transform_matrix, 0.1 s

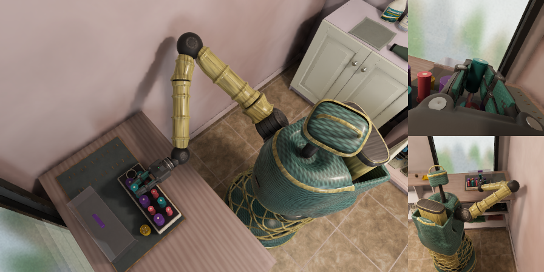R 730 -73 146, 89 45 0, 45 -89 0, 28. Base. Camera 571 294 1212, -14 -45 -88, -97 25 3
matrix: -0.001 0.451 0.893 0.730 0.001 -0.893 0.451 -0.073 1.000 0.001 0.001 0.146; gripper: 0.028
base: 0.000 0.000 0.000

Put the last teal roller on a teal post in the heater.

matrix: 0.001 0.458 0.889 0.731 0.001 -0.889 0.458 -0.074 1.000 0.001 -0.002 0.142; gripper: 0.020
